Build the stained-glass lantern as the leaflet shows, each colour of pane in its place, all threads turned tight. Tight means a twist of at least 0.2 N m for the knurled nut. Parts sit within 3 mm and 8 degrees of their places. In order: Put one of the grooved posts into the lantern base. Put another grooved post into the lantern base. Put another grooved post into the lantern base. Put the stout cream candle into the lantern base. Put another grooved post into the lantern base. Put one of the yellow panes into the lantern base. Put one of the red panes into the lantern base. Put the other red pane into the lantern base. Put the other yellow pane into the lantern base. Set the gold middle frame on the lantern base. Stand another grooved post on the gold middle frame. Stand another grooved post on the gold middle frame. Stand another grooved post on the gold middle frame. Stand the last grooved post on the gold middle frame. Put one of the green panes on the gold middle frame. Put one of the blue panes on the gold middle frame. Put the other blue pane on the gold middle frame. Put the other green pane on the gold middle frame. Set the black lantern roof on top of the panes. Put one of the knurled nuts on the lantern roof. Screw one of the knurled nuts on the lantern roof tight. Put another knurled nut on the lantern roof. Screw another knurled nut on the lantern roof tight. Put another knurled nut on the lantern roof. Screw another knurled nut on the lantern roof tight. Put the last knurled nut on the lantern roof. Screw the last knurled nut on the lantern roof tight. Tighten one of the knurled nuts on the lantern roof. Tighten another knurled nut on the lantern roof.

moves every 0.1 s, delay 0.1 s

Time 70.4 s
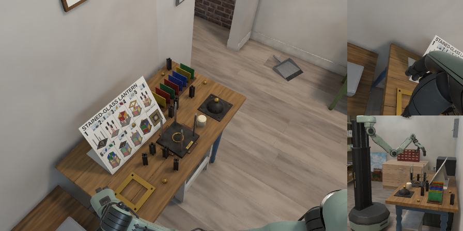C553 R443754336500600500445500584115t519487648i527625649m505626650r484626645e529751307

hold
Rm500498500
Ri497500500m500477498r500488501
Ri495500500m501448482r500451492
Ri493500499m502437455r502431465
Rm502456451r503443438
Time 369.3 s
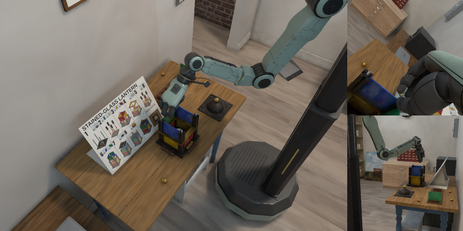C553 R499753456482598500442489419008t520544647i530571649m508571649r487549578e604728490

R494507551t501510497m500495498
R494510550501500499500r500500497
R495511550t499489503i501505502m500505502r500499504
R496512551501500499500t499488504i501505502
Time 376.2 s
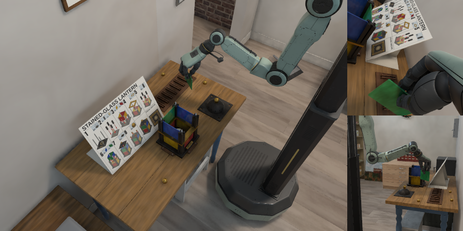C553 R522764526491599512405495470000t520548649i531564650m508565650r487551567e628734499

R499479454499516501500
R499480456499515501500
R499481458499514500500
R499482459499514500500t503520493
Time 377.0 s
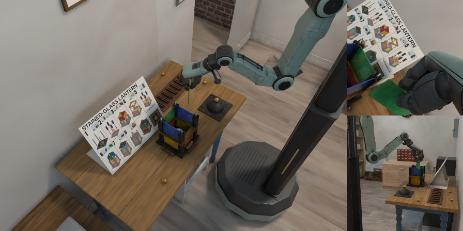C553 R522746488496599515402493517000t520548649i531564650m508565650r487551567e629734492

R499486453499516500500
R498491450500517499500
R498496450500517499500
R498501454499515500500
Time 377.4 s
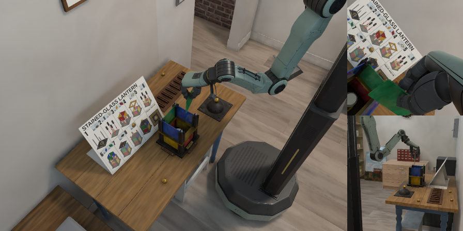C553 R521741466499599515409492541000t520548649i531564650m508565650r487551567e618732484

R499504462499512500500
R499505471500510499500
R499504481500507499500
R500503489499503500500
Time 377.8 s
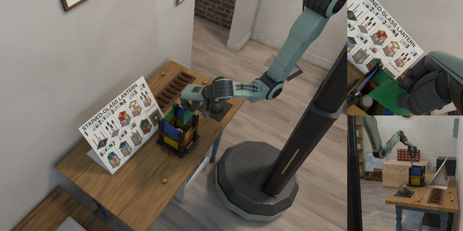C553 R521743450502599516418492557000t520548649i531564650m508565650r487551567e610728473

R500502495499501500500
hold
hold
hold
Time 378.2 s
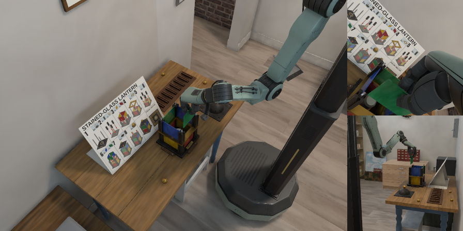C553 R521743448502599515420493559000t520548649i531564650m508565650r487551567e608727471

hold
R500501501
R501503501501501501500
R501505501502501501500
R500505500
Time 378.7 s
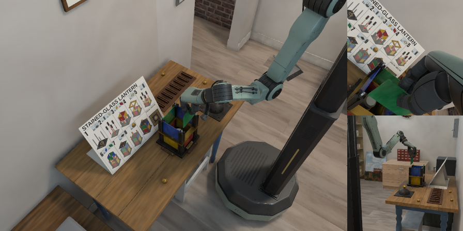C553 R521744449502599515420492559000t520548649i531564650m508565650r487551567e609727471

R500505500
R500505500500501500500
R500505500
R500505500
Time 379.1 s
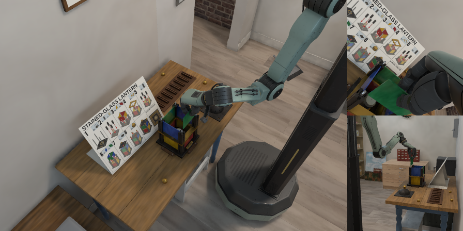C553 R521747449502599517420491560000t520548649i531564650m508565650r487551567e610728471

R500506500
R500505500
R500505500
R500505500
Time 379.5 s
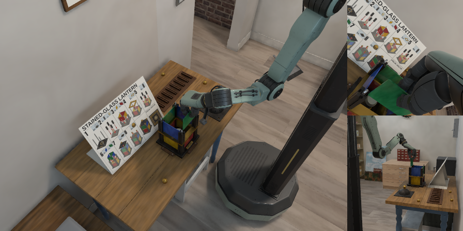C553 R521749449502599517421491560000t520548649i531564650m508565650r487551567e610728472

R500505500
R500505500
R501505500t504520492m499491495
hold
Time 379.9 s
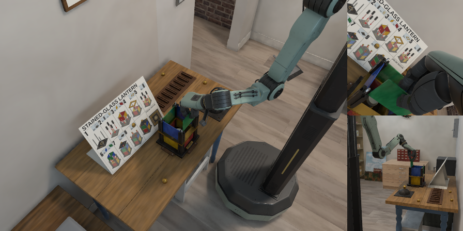C553 R521752449502599516421491560000t520548649i531564650m508565650r487551567e611728472

R500500501
hold
hold
R500504500
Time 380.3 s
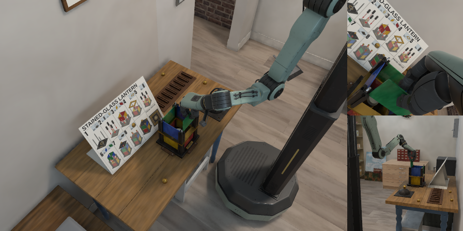C553 R521752449501599516421491560000t520548649i531564650m507565649r487551567e611728473

R500510500
R501517500
R501523500t504520493i497489496
R500525500500499501500
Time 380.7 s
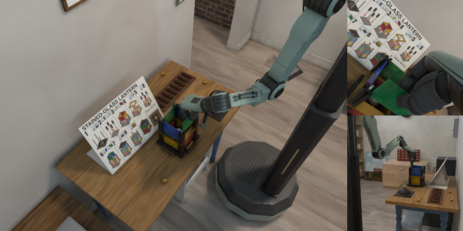C553 R521757449502599516421491560000t520548649i531564650m507565649r487551567e612729473

R500524500
R500522500
R500519500
R500513501
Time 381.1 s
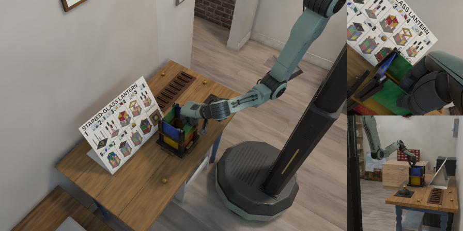C553 R521767449501599517420491559000t520548649i531564650m507565649r487551567e615730475

R500507500
R501503500
hold
hold
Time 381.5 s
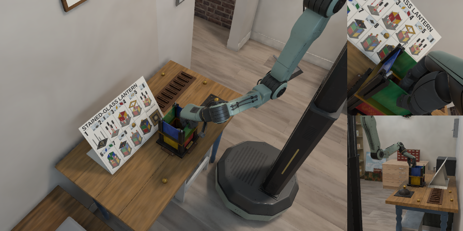C553 R521771449501599516420491559000t520548649i531564650m507565649r487551567e615730476

hold
Rt502510497i498494498m500496498
Rt501500500i500499500m500499500
Rt500499500i500501500m500501500
hold
Rt500500499i500501500m500501500
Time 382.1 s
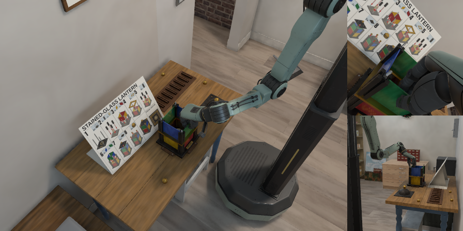C553 R521771449500599516420490559000t520546649i531565651m507566650r487551567e616730476

Rt500499500i500501500m500501500
Rt500495500i500505500m500505500r500500501
Rt500492500i500510500m500508500r500498506
Rt500494499i500507499r500497508
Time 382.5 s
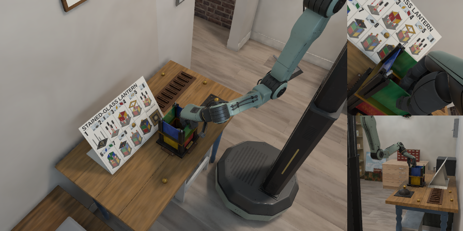C553 R521772449501599516420491559005t520544649i531567651m507568650r487551568e616730476

Rt500498499m501502500r500498508
Rr500499506
hold
Ri500499500r500500502
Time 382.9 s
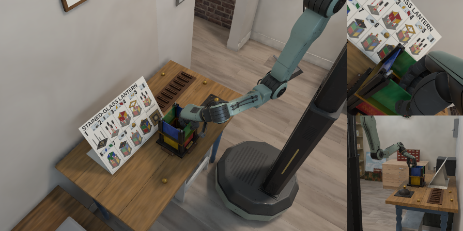C553 R521772449501599516420491559016t520539648i531574650m508574650r487548577e616730476

Rr500500501
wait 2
R500496500500498500500t500495500i500505500m500505500
R500490501500495500500t500492500i500509500m500508500
R501482502499491500500t500489500i500511500m500511500
